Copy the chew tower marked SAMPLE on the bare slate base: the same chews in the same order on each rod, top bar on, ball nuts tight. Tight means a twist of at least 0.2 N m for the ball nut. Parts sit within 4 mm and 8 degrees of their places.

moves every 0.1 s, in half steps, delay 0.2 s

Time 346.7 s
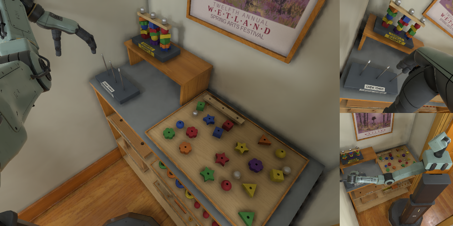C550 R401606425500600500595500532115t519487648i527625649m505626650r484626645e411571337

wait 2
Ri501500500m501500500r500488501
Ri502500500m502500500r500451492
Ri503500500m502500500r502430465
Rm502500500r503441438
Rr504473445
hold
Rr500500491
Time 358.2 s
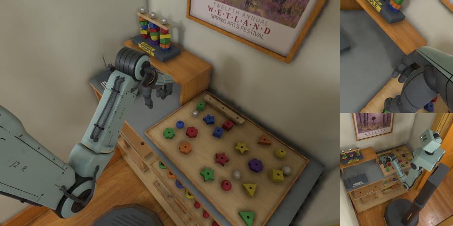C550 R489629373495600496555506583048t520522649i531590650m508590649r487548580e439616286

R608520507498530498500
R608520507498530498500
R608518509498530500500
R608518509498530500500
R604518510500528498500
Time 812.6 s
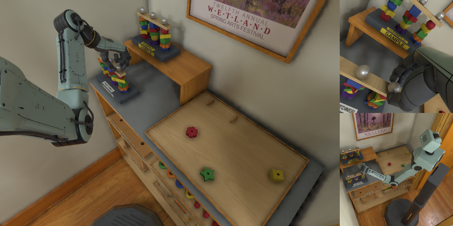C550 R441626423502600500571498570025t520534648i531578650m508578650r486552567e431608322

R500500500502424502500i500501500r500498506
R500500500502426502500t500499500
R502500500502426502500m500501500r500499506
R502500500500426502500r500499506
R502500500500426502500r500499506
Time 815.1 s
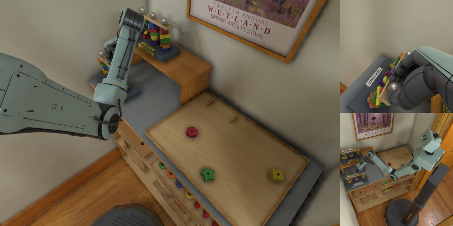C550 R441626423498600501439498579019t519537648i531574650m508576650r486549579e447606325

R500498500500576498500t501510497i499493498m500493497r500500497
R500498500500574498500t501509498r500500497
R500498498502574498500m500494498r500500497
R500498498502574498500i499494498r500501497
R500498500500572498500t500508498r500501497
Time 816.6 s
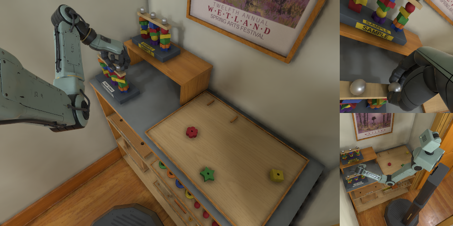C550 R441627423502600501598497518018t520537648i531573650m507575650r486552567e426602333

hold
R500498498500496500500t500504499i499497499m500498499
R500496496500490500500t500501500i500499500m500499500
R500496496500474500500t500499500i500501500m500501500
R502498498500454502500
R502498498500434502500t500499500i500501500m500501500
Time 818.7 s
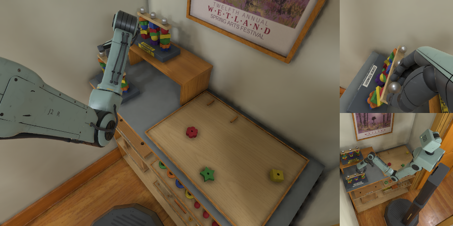C550 R442627423499600501430498571028t520533648i531580650m508580650r487548579e449604329

R500496502500440502500
R500498500500464502500
R500498500
hold
hold
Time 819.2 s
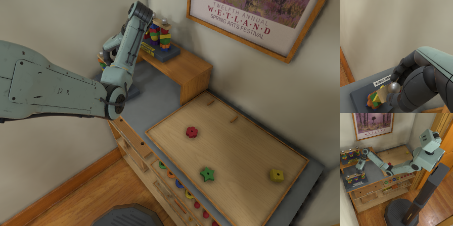C550 R442626423497600501404497526028t519533648i531580650m508579650r487548580e452596341

R500500500500504500500t500502500i500497500m500497500
R500500500500508500500t500504500i500495500m500495500
R500500500500524500500i500495500
R500500500500544498500t500501500i500499500m500499500
R500500498500566498500t500505498i500498499m499497498r500500499
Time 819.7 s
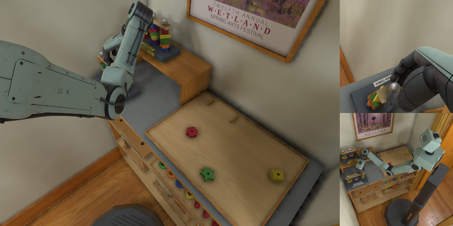C550 R442626423497600501405497531022t520535648i531576650m508577650r487548580e452598339

R498500496500580500500t501512496i499495498m499494497r500500496
R498500498502582500500t502517495i499492497m499491496
R498500500502580500500r500500496
R498500500502580498500i499492498r500500497
R498500500500576498500r500500497
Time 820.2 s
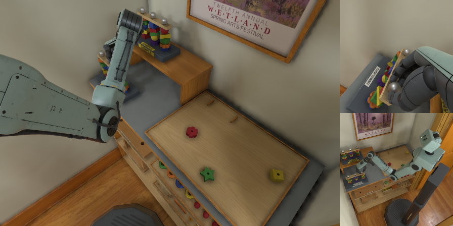C550 R442626423498600501445498584018t519538647i531575649m508575649r487548576e445607322

R498498500500574498500r500501497
R498500500502574498500r500501497
R498500500502574498500
R500498500500574498500r500501497
R500500502500574498500
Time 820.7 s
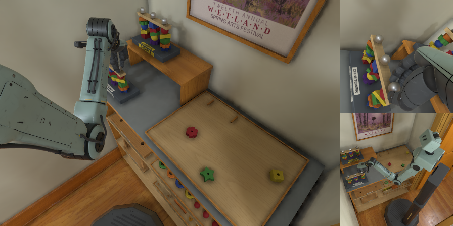C550 R441627423500600502515498599018t519538648i531575650m507575649r487549571e437611315

R500500502500574498500
R500500500500576500500r500501498
R500500502498582500500
R500500502498584498500
R500500500498574498500
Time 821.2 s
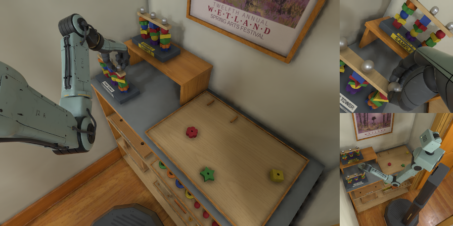C550 R441627423501600502572497569018t520538648i531575650m507575649r486551568e431608321

R500498500498558500500
R502498500498534500500
hold
hold
hold
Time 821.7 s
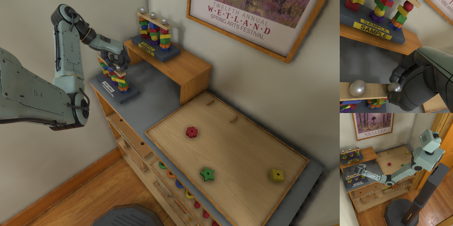C550 R441627423503600500599497515018t520538648i531575650m507574649r486551567e426601335

R502498498500496500500t501509498i499495499m500496499
R502498498500490500500t500501500i500499500m500499500
R502498498500474500500t500499500i500501500m500501500
R502498498500456500500
R500500498500436500500t499500500i500501500m500501500
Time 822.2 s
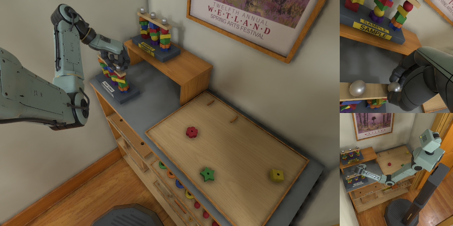C550 R441626423503600500598497518019t520537648i531575650m507575650r486551567e426601334

R500500498500420500500t499500500i500501500m500502500
R500500498502416502500t500499500i500502500
R502500498502420502500t500499499
R502500500502422500500
R500500500502424500500i500501500m500501500r500499503
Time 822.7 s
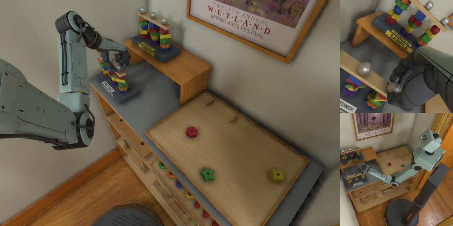C550 R441626423502600501564498577024t520535648i531578650m507577649r486551567e433609319

R500500500502426502500t500499501m500502500r500499506
R500500500500426502500i499501500m501502500r500499508
R502500500500426502500t500499501r500499507
R502500500502426502500r500499506
R502500500500424502500r500499504
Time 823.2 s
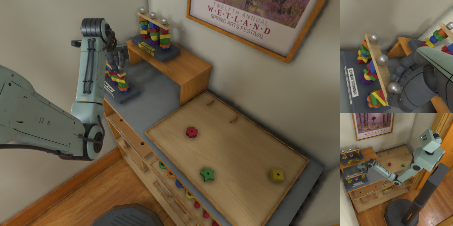C550 R441626423501600502504498600027t519533648i531579650m508579649r487550573e439610316

R500498502500422502500
R500498502500418502500
R502500502500416502500
R502498502498416502500
R502498502498424502500
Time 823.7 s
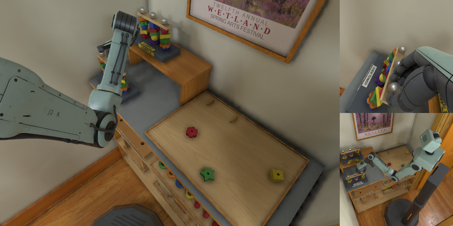C550 R441627423499600502430498571028t519533649i530579650m508579649r487549579e448604329

R500498500500440502500
R500498500500466502500
R500498500498488502500
R500498498
R500498498500500500500
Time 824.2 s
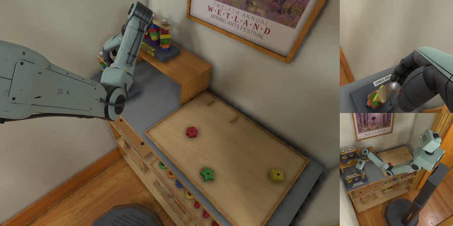C550 R442626423498600501404497526028t519533649i530579650m508579649r487549579e452596341

hold
Rt500501500i500499500
R498502500500502500500t500505500i500495500m500496500
R498502500500508500500
R500500500500524500500m500496500
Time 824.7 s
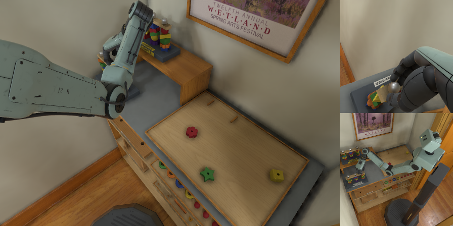C550 R442626423498600501404497526025t519534649i530578650m508579649r487549579e452596341

R500500500500542500500t500503499m500500499
R500500498500562500500t501510497i499496498m500497498r500500497
R498500498500578500500t502516495i499493497m499494497
R498500498502582500500t503516495i499492497r500500496
R496500500502582498500t504516495r500500497
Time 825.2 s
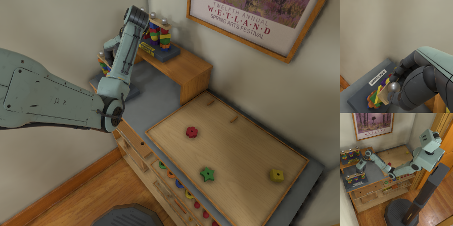C550 R442627423498600501426498567019t518538648i531575649m508576649r487549577e449604329

R496498500500580498500i499491497m500493498r500500497
R496498500502576498500r500500497
R496498502502574498500r500501497
R496498500500574500500
R498498500500572500500t503516495i498491498m500494498r500501497
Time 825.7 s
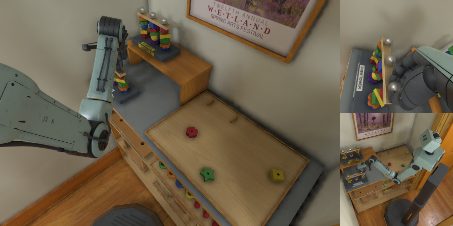C550 R442627423500600502493498600018t519538648i531575649m508575649r487549572e440610316

R498498502500572498500
R498498502500574498500r500501497
R498498502500576498500
R498498502500578498500
R498498504498582498500
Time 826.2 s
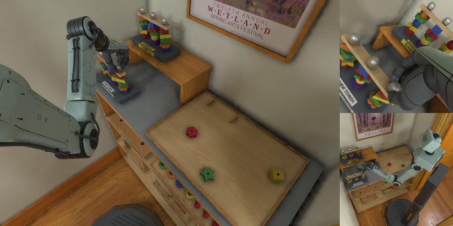C550 R441627423501600502559498580018t519538648i531575650m508575649r487551568e433609318

R500498504498584498500
R500498502498576498500t503515496m500495498r500501499
R500498502498562500500
R500498502498538500500
hold
